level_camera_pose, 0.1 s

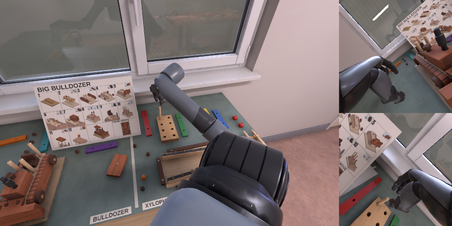R -50 488 637, 0 100 1, -46 -1 89, 24, tips 17 27 123, 25 67 125, 6 67 125, -13 40 66. L -651 511 180, -8 94 33, 24 34 -91, 35, tips 17 -11 123, 27 -81 125, 6 -44 75, -13 -41 67. Base. Head -58 42. Camera 637, 0 67 74, 100 0 0
R487622409500600501454499589024t500500500i500500500m500500500r500500500 L337628295492594533524534409035t500500500i500500500m500500500r500500500 B500500500 E500500

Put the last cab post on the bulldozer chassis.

R487623409500600501454499589023m500499500 Lt500501500
